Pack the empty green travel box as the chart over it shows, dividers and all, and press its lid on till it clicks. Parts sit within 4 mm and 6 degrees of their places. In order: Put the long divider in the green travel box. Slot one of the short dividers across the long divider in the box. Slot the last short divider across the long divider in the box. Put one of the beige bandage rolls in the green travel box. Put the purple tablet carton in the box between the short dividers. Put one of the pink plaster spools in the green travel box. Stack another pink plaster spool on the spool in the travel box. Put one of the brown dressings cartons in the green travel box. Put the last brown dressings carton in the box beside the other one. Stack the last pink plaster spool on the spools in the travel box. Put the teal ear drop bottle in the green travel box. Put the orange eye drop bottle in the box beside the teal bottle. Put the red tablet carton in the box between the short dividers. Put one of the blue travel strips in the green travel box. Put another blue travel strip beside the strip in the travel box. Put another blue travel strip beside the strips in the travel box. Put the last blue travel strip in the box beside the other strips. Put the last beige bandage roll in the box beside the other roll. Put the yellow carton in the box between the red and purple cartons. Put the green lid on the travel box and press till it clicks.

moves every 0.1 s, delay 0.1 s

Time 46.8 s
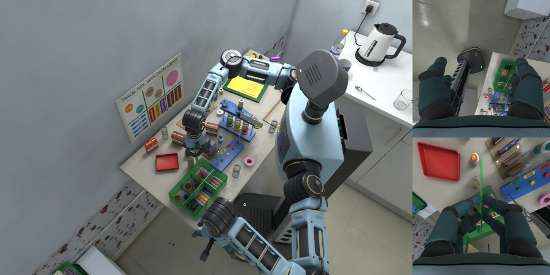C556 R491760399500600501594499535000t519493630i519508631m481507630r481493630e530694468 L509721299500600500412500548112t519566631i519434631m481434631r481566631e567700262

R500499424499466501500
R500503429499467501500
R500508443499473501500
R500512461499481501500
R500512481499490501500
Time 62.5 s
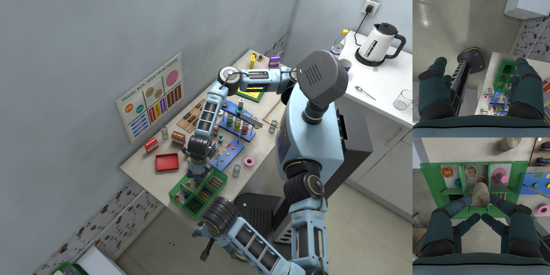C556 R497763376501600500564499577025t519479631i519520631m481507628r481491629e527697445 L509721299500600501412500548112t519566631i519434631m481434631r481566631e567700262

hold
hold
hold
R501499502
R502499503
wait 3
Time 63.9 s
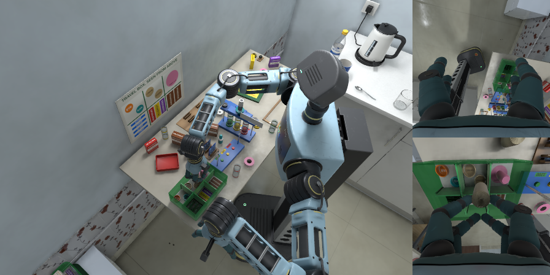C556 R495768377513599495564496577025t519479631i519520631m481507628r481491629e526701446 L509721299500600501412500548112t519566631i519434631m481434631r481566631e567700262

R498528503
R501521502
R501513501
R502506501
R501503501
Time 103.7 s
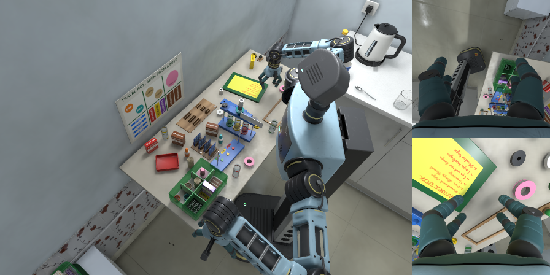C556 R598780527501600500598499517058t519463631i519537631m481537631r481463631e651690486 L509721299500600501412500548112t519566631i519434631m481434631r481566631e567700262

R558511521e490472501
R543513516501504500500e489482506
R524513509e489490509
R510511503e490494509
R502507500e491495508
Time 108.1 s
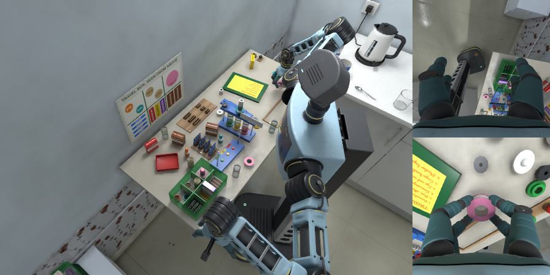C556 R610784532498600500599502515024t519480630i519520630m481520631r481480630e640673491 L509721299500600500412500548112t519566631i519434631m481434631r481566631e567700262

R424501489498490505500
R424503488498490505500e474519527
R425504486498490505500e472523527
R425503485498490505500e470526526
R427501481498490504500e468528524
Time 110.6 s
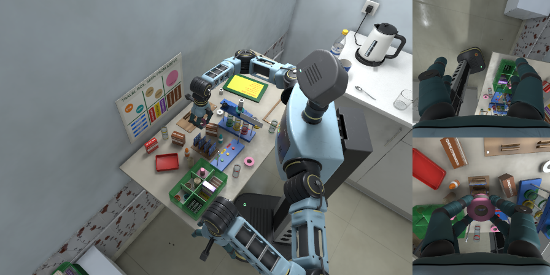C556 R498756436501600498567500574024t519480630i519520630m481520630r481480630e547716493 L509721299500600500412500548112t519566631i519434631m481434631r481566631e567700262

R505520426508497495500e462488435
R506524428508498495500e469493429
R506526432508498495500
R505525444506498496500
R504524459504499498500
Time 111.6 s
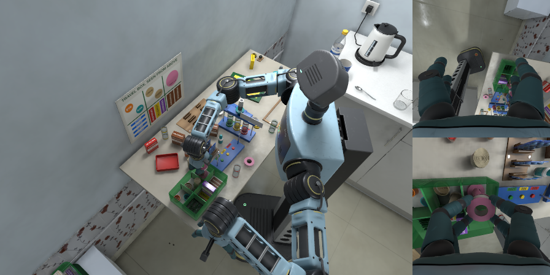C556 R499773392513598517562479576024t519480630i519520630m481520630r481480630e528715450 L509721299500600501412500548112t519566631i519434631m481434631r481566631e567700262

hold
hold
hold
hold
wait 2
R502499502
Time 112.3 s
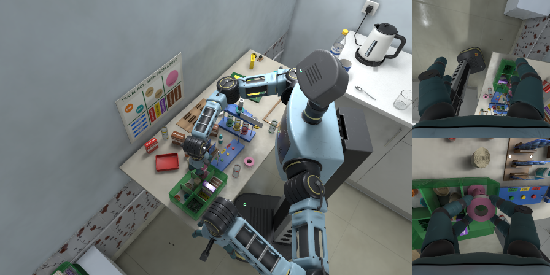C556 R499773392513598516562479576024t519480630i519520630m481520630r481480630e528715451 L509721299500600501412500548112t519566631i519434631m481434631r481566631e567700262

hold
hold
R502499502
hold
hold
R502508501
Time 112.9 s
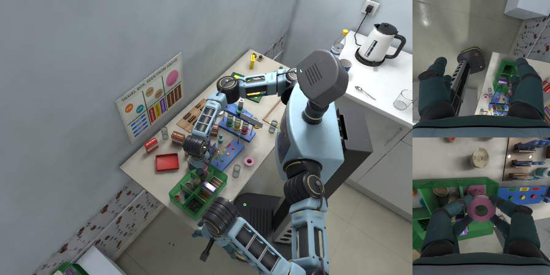C556 R499773392513598516562479576024t519480630i519520630m481520630r481480630e528715451 L509721299500600501412500548112t519566631i519434631m481434631r481566631e567700262

R502515501499500500500
R502520501
R501518502
R502512501
hold
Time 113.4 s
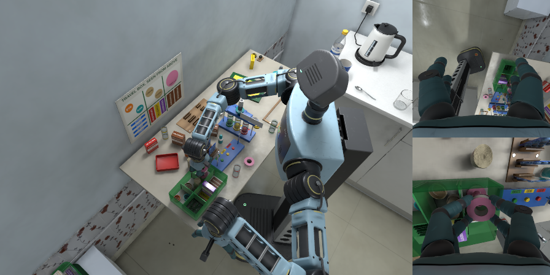C556 R499779393514598516562479576024t519480630i519520630m481520630r481480630e529718451 L509721299500600501412500548112t519566631i519434631m481434631r481566631e567700262

hold
R501499501
hold
Rt500504499i499492497m499491497r499508497
Rt500501499i500497499m500497499r500503499
Rt500499500i500501500m500501500r500499500
Rt500497500i500503500m500503500r500497500
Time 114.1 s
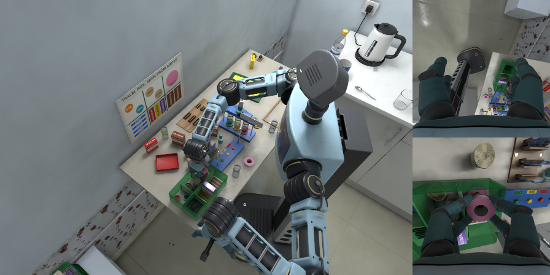C556 R499781393513598515562480576026t519479630i519521630m481521631r481479630e529718451 L509721299500600501412500548112t519566631i519434631m481434631r481566631e567700262

Rt500495500i500505500m500505500r500495500
Rt500492500i500508500m500508500r500492500
hold
Rt500497500m500504500r500496500
R501498501r500499500
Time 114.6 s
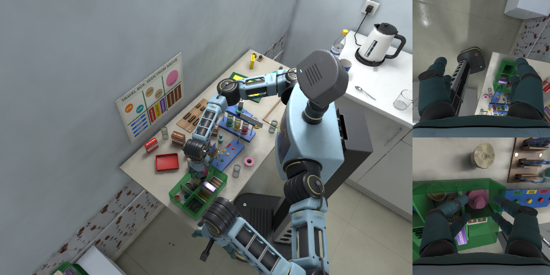C556 R499781393513598515562480576042t519470631i519529630m481529631r481471631e529718451 L509721299500600501412500548112t519566631i519434631m481434631r481566631e567700262

R501492501
R502485501i500500501
R502481501
R502481501
R501487501
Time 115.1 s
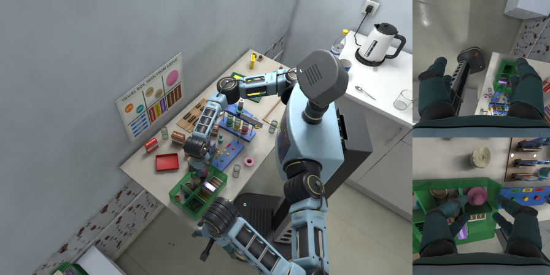C556 R499776393513598515562480576043t519470631i519530631m481529631r481470631e529717452 L509721299500600501412500548112t519566631i519434631m481434631r481566631e567700262

hold
hold
hold
R499492506t500495501i500506500m500506501r500494501
R494485513499499501500
R484484528497496502500
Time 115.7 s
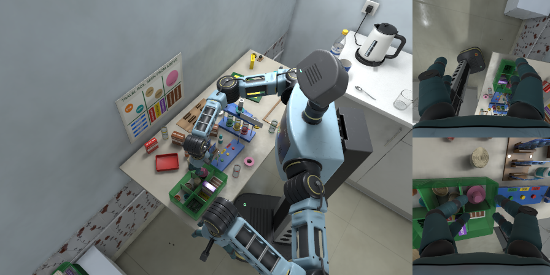C556 R499773393513598516562480576045t519469631i519530631m481531631r481469631e528715452 L509721299500600501412500548112t519566631i519434631m481434631r481566631e567700262

R475490543496493503500m500502500r500498500
R467496556494491504500
R464499562494491504500
R462500564494490504500
R462500563494490504500
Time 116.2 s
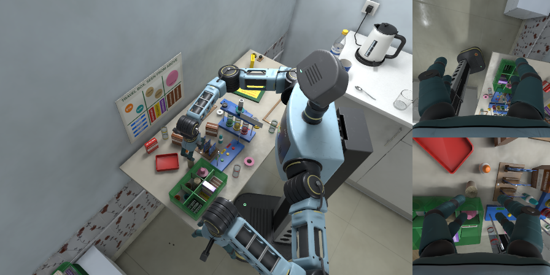C556 R488769411508599510555488583053t519465631i519535631m481535631r481465631e531712467 L509721299500600501412500548112t519566631i519434631m481434631r481566631e567700262

R463500562494490504500
R465502558494491504500
R472507547495493504500
R481513533497495503500
R491514518
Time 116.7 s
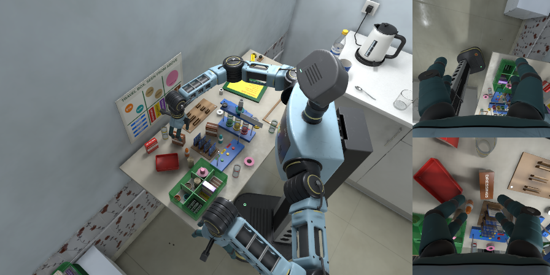C556 R472770437501600501543498590054t519465631i519535631m481535631r481465631e536711479 L509721299500600501412500548112t519566631i519434631m481434631r481566631e567700262

R497512508
R500507502
hold
R502501500
hold
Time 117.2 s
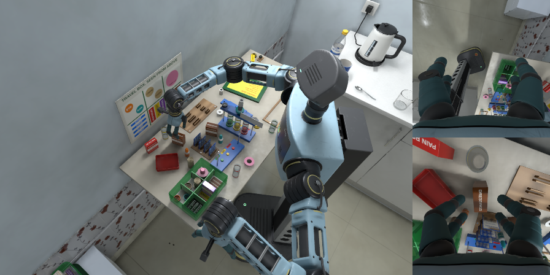C556 R470775442500600500541500591054t519465631i519535631m481535631r481465631e536713480 L509721299500600501412500548112t519566631i519434631m481434631r481566631e567700262

R502500501499500500500
hold
hold
R501510500t500505500i500495500m500495500r500505500
R502521499500499500500
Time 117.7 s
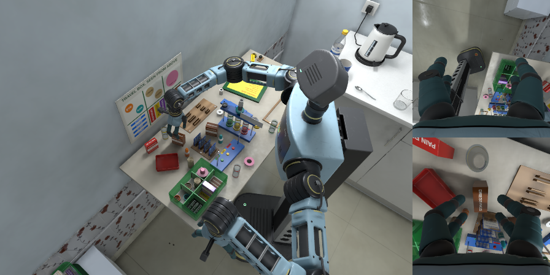C556 R470775442500600500541500591054t519465631i519535631m481535631r481465631e537713480 L509721299500600501412500548112t519566631i519434631m481434631r481566631e567700262

R502525499t500505500i500495500m500495500r500505500
R501521500t500502499i500498499m500498499r500502499
R501512501t500507498i500490498m500490498r500510498
Rt500501500i500499500m500499500r500501500
Rt500506499i500492498m500491498r500508498
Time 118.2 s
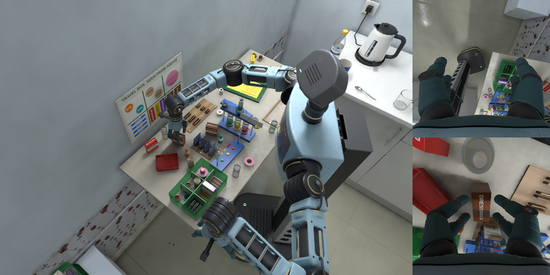C556 R470783441500600500540500592040t519473631i519528631m481528631r481472631e536717478 L509721299500600501412500548112t519566631i519434631m481434631r481566631e567700262

Rt500498501i500502501m500502501r500498501
Ri500502501
Ri500503501r500497501
Rt500506500i500494500m500494500r500506500
Rt500512500i500488500m500488500r500512500
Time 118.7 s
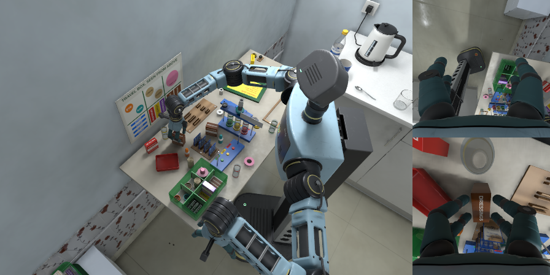C556 R470784441500600500540500592038t519473631i519527631m481527631r481473631e536717478 L509721299500600501412500548112t519566631i519434631m481434631r481566631e567700262

Rt500512500i500488500m500488500r500512500
Rt500502499i500496499m500496499r500504499
Rt500503497i500492496m500492496r500507496
R501501501
R501499501i500493497r500507497
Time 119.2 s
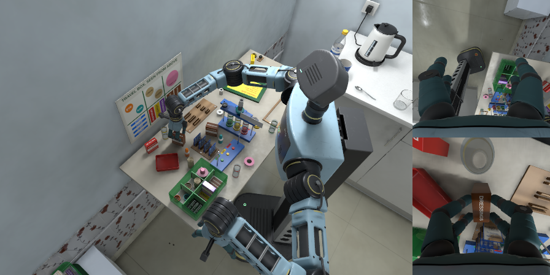C556 R470784441500600500540500592028t519478631i519522631m481522631r481478631e536717478 L509721299500600501412500548112t519566631i519434631m481434631r481566631e567700262

R502490501i500494498m500493498
R502479500
R502462500
R501450501
R501442502
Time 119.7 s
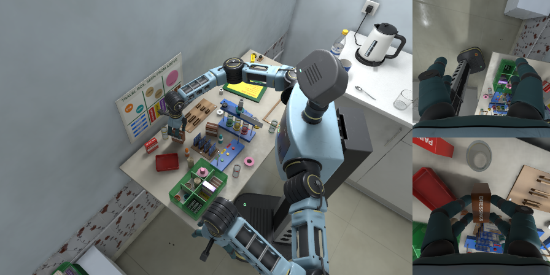C556 R470775441500600500540500592028t519478630i519522631m481522631r481478631e537714479 L509721299500600501412500548112t519566631i519434631m481434631r481566631e567700262

R501443501
R502453500
R502466501
R501481501
hold
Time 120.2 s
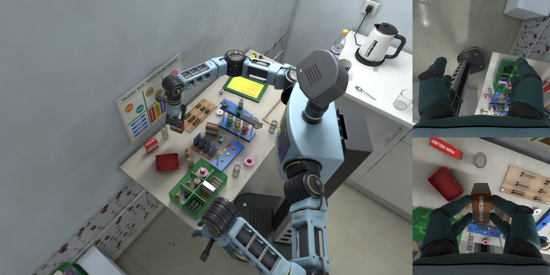C556 R470754441500600499540501592028t519478630i519522631m481522631r481478631e536705481 L509721299500600501412500548112t519566631i519434631m481434631r481566631e567700262

R501498501
hold
hold
B498496504
B493485516
B487471533
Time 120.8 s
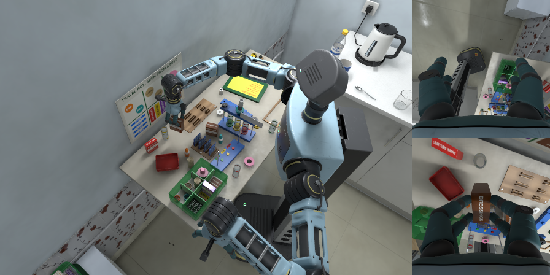C556 R470753441500600500540500592028t519478630i519522631m481522631r481478631e536704481 L509721299500600501412500548112t519566631i519434631m481434631r481566631e568700262

B482458548
B479451556
B478450556
B481456550
B486467538
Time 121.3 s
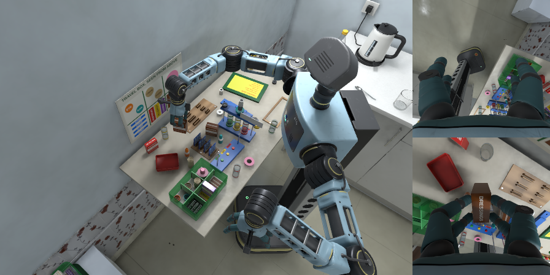C556 R475753439500600499524501597028t519478630i519522631m481522631r481478631e533704489 L538720305500600500405500532112t519566631i519434631m481434631r481566631e600700278

R497501495501500500500 B492482521
hold
hold
hold
hold
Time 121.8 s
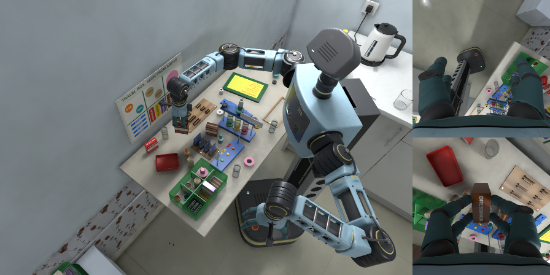C556 R475754437500600500517500599028t519478630i519522631m481522631r481478631e530704491 L547721308500600501403500525112t519566631i519434631m481434631r481566631e613700286

hold
R502499505
hold
hold
hold
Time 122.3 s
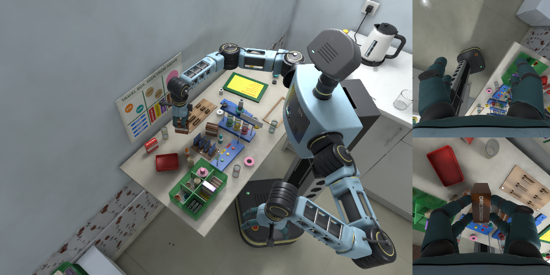C556 R476753438500600500517500599028t519478630i519522631m481522631r481478631e530704491 L548721308500600500403500526112t519566631i519434631m481434631r481566631e613700286

hold
hold
R502498502500499500500
R503493499500495500500
R505488495500489500500
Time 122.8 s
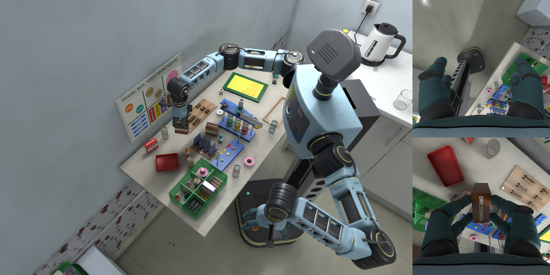C556 R476753437500600500517500599028t519478630i519522631m481522631r481478631e530704491 L548721308500600501403500526112t519566631i519434631m481434631r481566631e613700286

R509486488500479500500
R514489482500469500500
R517493477500461500500
R519497475500457500500
R520500473499456500500
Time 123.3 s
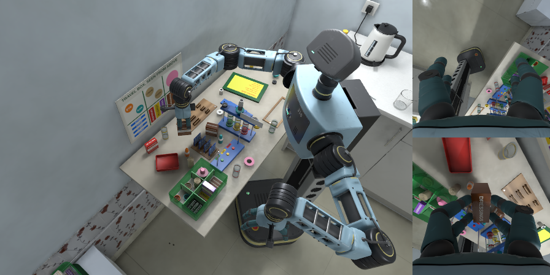C556 R480749431500600500482500598028t519478630i519522631m481522631r481478631e530702489 L548721308500600501403500526112t519566631i519434631m481434631r481566631e613700286

R522501471499455499500
R525502467500455499500
R528503462500455500500
R531504457500455500500
R534504453499455500500
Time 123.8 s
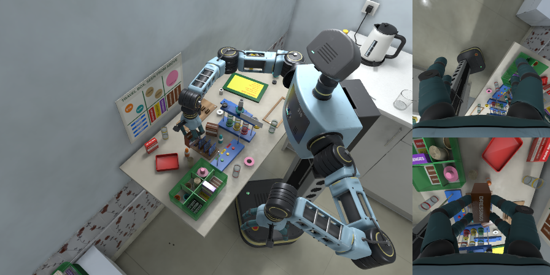C556 R489750417500600500424500564028t519478630i519522631m481522631r481478631e528702482 L548721308500600501403500526112t519566631i519434631m481434631r481566631e613700286

R534504452499455500500
R533505454499455500500
R529506459500455499500
R525506463500455499500
R521505468500455500500
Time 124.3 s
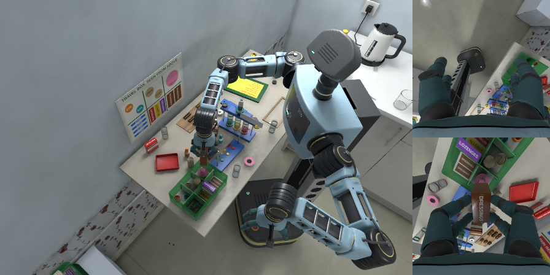C556 R502752395500600500400500500028t519478630i519522631m481522631r481478631e528703467 L548721308500600501403500526112t519566631i519434631m481434631r481566631e613700286

R518506471499455500500
R516507474499456500500
R514510477499459500500
R511512482500467500500
R508514488500477500500
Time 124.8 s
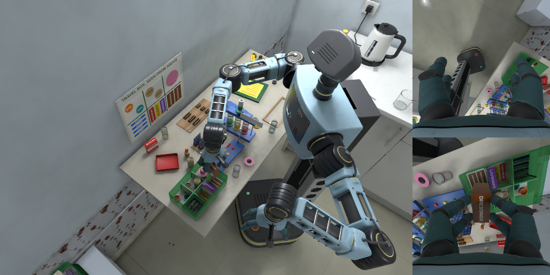C556 R510755382500600500422500438028t519478630i519522631m481522631r481478631e530703456 L548721308500600501403500526112t519566631i519434631m481434631r481566631e613700286

R505514494500487500500
R502511498
R501507501
hold
hold
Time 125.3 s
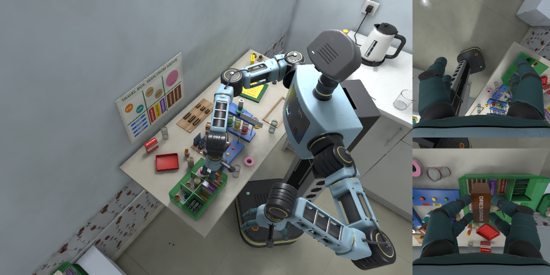C556 R511761378500600501437501422028t519478630i519522631m481522631r481478631e531706452 L548721308500600501403500526112t519566631i519434631m481434631r481566631e613700286

hold
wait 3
R503508501499500501500
R504516501499500502500
R504521501
R502520501
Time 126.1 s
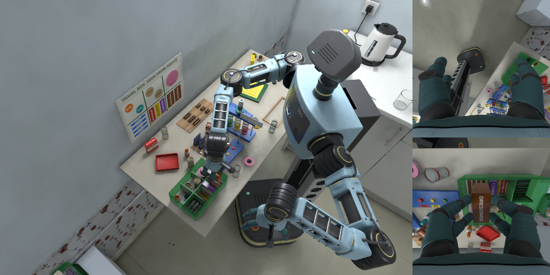C556 R512764378499600500437500422028t519478630i519522631m481522631r481478631e531707452 L548721308500600501403500526112t519566631i519434631m481434631r481566631e613700286

R501522501
R501525501
R501527501
R502525501
R501517502
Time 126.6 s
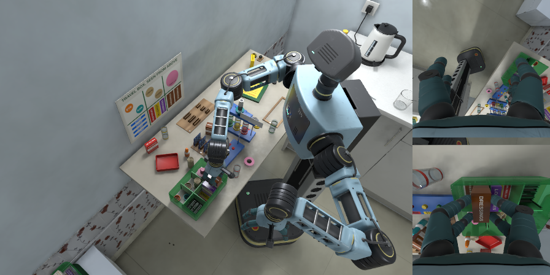C556 R512775378499600500437499422028t519478630i519522631m481522631r481478631e532712452 L548721308500600501403500526112t519566631i519434631m481434631r481566631e613700286

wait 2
R501499501
hold
Rt500502500i500495499m500495499r500505499
Rt500501500i500498500m500498500r500502500
Rt500499500i500501500m500501500r500499500
Rt500497500i500503500m500503500r500497500
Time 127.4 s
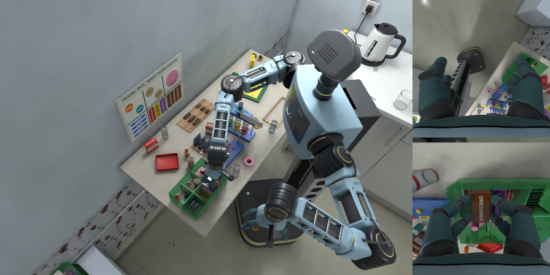C556 R512779378498600500437499422029t519477631i519522631m481522631r481477631e532714452 L548721308500600501403500526112t519566631i519434631m481434631r481566631e613700286

hold
Ri500502500
Rt500499500i500502500m500502500r500498500
Rt500499500m500502500
hold
R501495501t500499500i500501500
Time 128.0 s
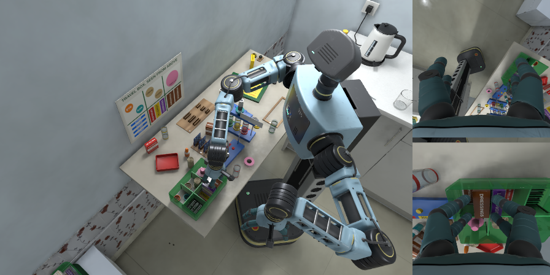C556 R512779378498600500437499422036t519474631i519526631m481526631r481474631e532714452 L548721308500600501403500526112t519566631i519434631m481434631r481566631e613700286

R501490501m500501500
R501487501
R501488502
R501492502
hold
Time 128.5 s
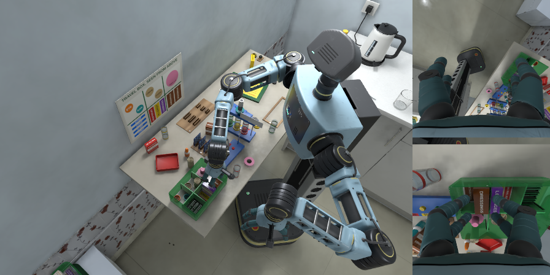C556 R512775378498600500437499422037t519473631i519527631m481527631r481473631e532712452 L548721308500600501403500526112t519566631i519434631m481434631r481566631e613700286

hold
hold
R499491504500505500500t500494500i500506500m500506500r500493500
R497482507500511500500t500492500i500508500m500508500r500491500
R492476513500523500500r500493500
R488476519500533500500
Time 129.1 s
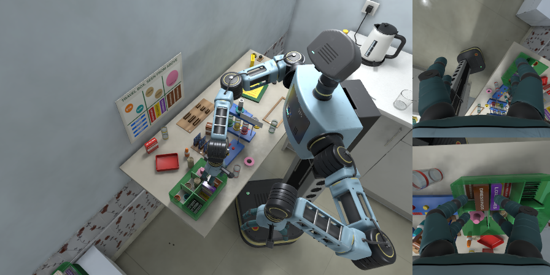C556 R511772378498600500433499426046t519469631i519531631m481531631r481469631e531710453 L548721308500600501403500526112t519566631i519434631m481434631r481566631e613700286

R484479523500542500500i500502500
R484482526500545500500
R484483528500547500500e496498522
R485483531500547500500
R487484538500546500500
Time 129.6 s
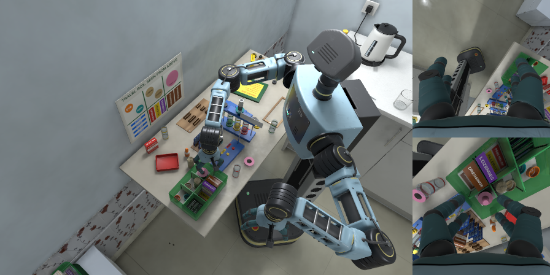C556 R505763388499600501403499477053t519466631i519534631m481535631r481466631e529707461 L548721308500600501403500526112t519566631i519434631m481434631r481566631e613700286

R489485545500545500500
R494489553499545500500
R499495558500546499500
R505502560500546499500
R508507559500547499500
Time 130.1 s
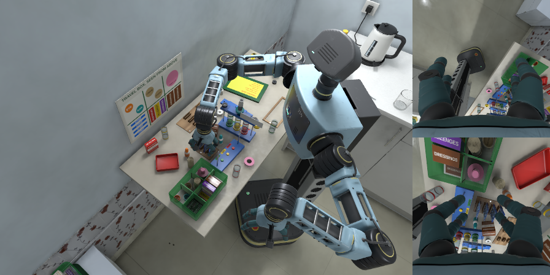C556 R501758408499600500411499545053t519466631i519534631m481535631r481465631e528707480 L548721308500600501403500526112t519566631i519434631m481434631r481566631e613700286

R510512558500547500500
R511514558500547499500
R512516557500547499500
R513517557500547499500
R513519556500546500500
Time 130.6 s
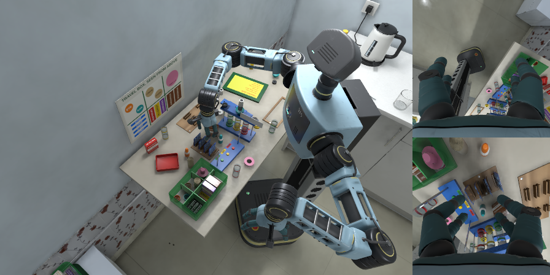C556 R505762433500600499463501593053t519466631i519534631m481535631r481465631e536710504 L548721308500600501403500526112t519566631i519434631m481434631r481566631e613700286

R512520554501544500500
R510522545501537499500
R508522533501528499500
R505518519500517499500
R502513509
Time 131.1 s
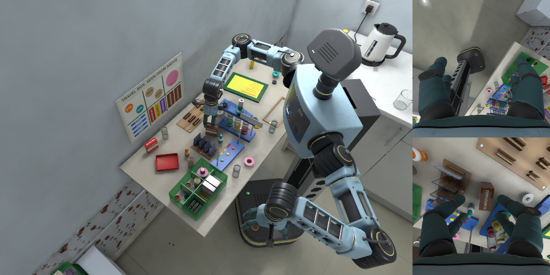C556 R510771454500600499524501597053t519466631i519534631m481535631r481465631e549712521 L548721308500600501403500526112t519566631i519434631m481434631r481566631e613700286

R501508503500502500500
R501504500
hold
hold
hold
